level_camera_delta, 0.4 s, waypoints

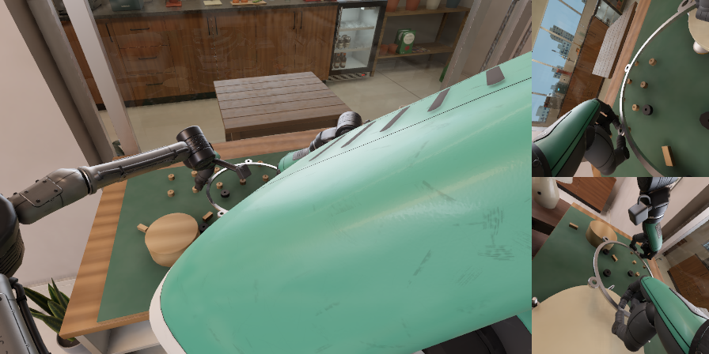R 57 486 514, -1 100 1, -98 -2 22, 0, tips 18 36 106, 19 52 107, 7 45 63, -10 42 56, -22 42 51. L -171 484 562, -36 93 7, -20 0 -98, 4, tips 17 -33 106, 18 -59 108, 7 -45 62, -10 -43 56, -22 -42 50. Base. Camera 569, -1 64 77, 100 1 0

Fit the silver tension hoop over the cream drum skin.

R608498482500484499500t501512493i502492495m500500500r500500500l500500500 L609501451500485501496t501491494i502512493m500500500r500500500l500500500 B500500500
